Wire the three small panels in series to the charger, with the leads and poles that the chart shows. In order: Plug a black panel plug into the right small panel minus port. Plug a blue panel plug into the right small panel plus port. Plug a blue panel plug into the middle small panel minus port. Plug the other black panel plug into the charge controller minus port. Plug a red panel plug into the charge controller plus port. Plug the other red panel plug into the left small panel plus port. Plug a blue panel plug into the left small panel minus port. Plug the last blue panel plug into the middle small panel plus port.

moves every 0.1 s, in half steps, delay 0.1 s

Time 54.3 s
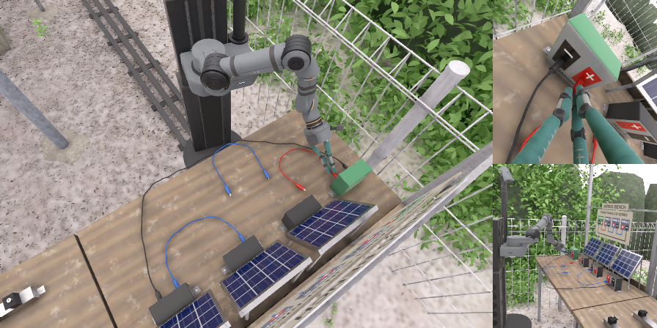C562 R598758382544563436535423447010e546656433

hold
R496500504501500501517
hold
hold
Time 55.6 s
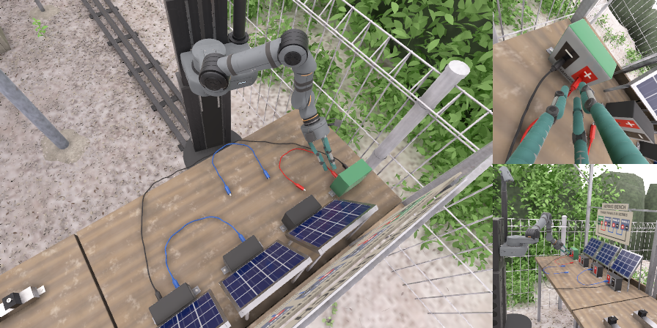C562 R595753385547564439539423450027e541650433

R411496469499464501500
R409504463501462501500
R407508465501462501500
R411512466501462501500
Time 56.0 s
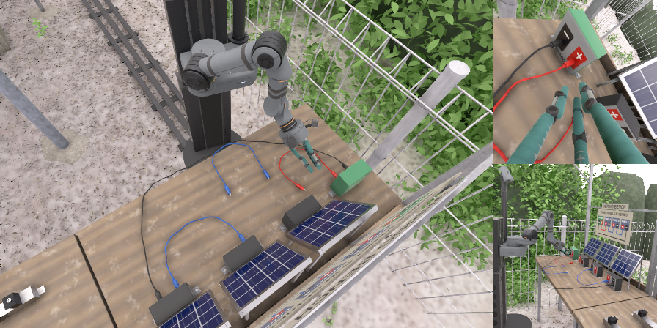C562 R576751380560564452551423462027e520646420

R422524470503466500500
R436534474503470500500
R454536482500474500500
R469532490500480500500
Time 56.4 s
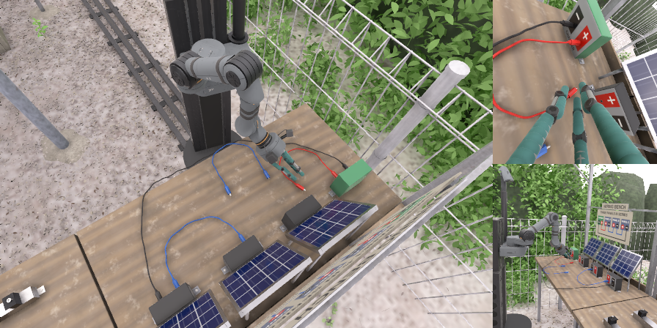C562 R560755374570564469559423475027e502649402

R485518495
R493508498
hold
hold
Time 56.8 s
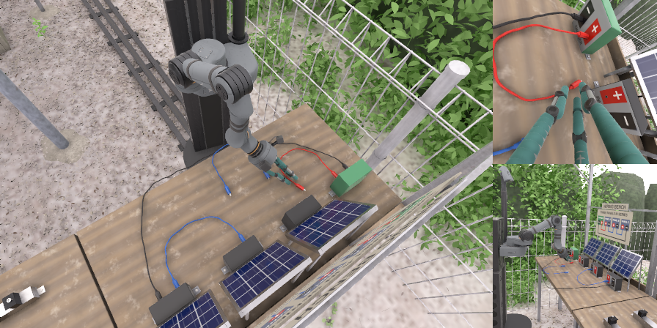C562 R555760373573564475561423480027e497654396

hold
R508502501501512501500
R514504501501526501500
R517508501500530500500
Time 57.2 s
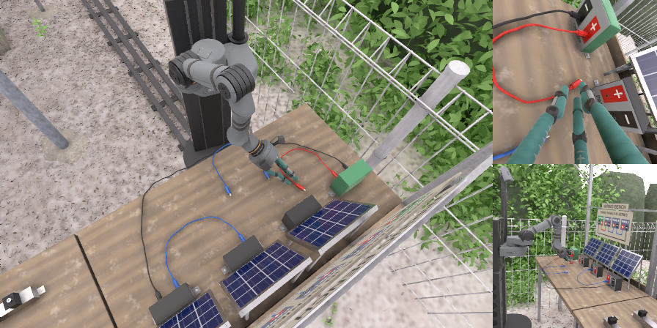C562 R556760373571564472560423476027e499653397

R516512500500530500500
R516516497500530500500
R517522495499526501500
R516524497499516501500
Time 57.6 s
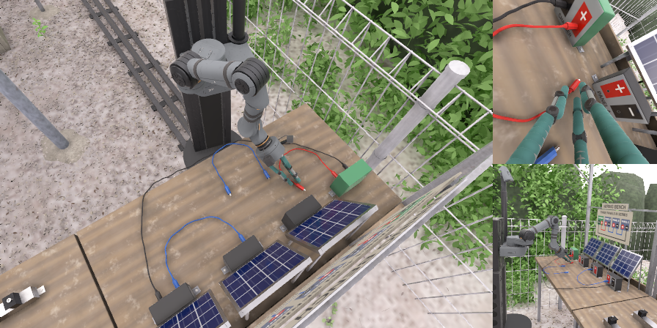C562 R560763372563565457553424463027e510656405

R510522496
R503518497
R500512497
hold
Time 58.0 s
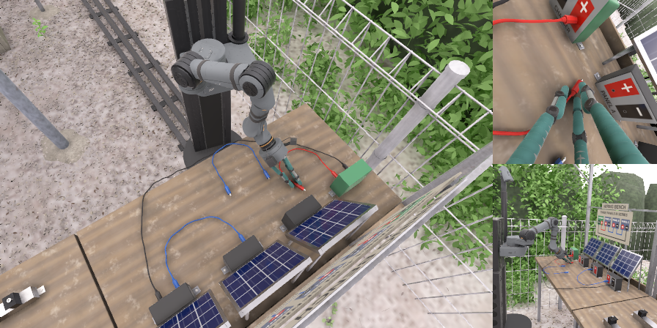C562 R561767372561564453551423461027e515660407

hold
R501510499501500501473
hold
hold
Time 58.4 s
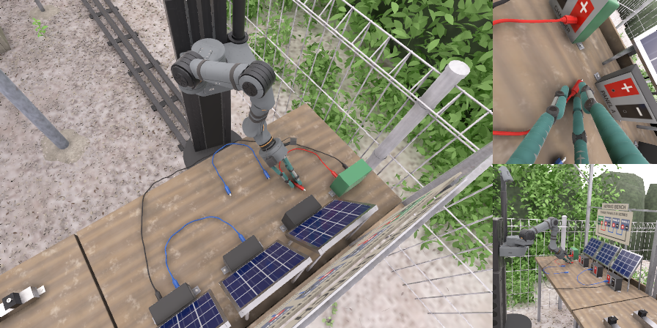C562 R562767372561564453551423461025e515660407

R499506496
hold
hold
hold
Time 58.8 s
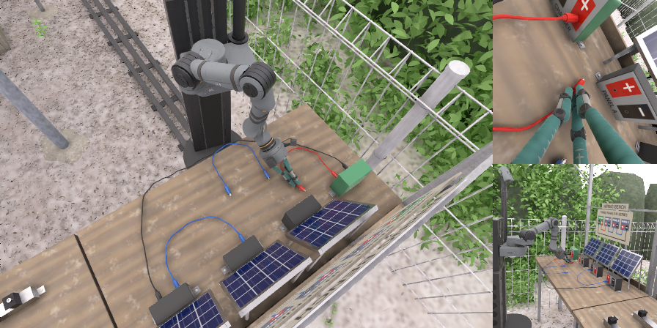C562 R561768372561565454552424461009e515661407

hold
hold
R500500500
hold
hold
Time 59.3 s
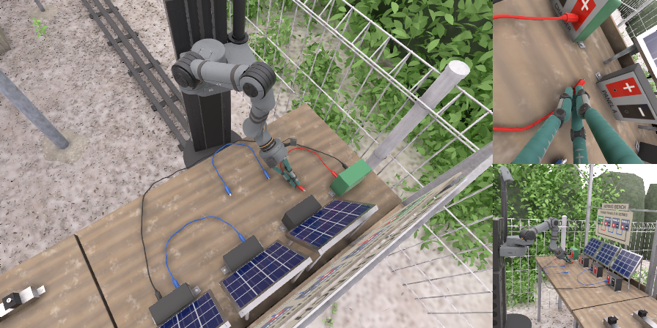C562 R562768372560565454552424461008e515661407

R493478493500510500500
R485456484500520500500
R477456475500528500500
R472470466500532500500
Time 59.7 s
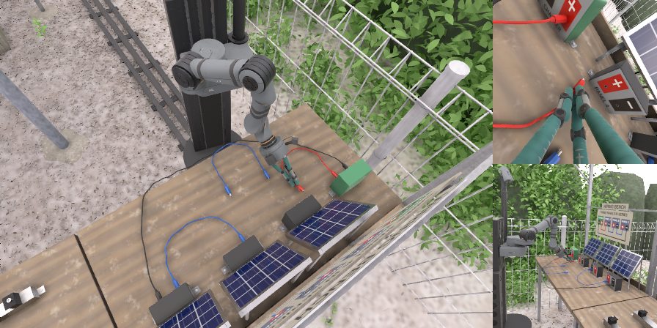C562 R559762369556565448548424456008e515656409

R472484466500530500500
R475494472500524500500
R485498484499514501500
R495500494
